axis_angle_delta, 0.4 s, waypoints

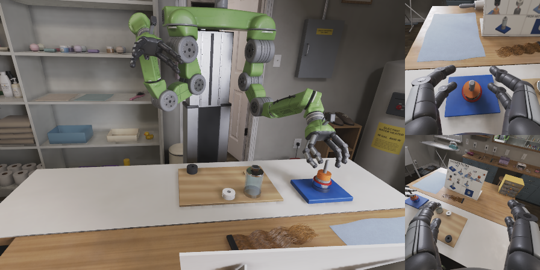R 378 -344 411, 89 11 -45, 19 -97 15, 126, tips 18 -74 147, 18 74 147, -18 74 147, -18 -74 147. L 641 166 123, 75 -20 -63, -26 -97 -1, 62, tips 18 39 147, 18 -39 147, -18 -39 147, -18 39 147. Base. Camera 1125 -434 468, -88 29 -38, 30 95 3

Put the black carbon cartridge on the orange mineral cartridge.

right position: 0.0 0.0 0.0; thumb: 0.0 0.0 0.0; index: 0.0 0.0 0.0; middle: 0.0 0.0 0.0; ring: 0.0 0.0 0.0
left position: -1.9 -5.9 6.1; rotation: -0.03 0.06 -1.00 5.9; gripper: 6.2; index: 0.0 0.0 0.0; middle: 0.0 0.0 0.0; ring: 0.0 0.0 0.0
base: 0.0 0.0 0.0
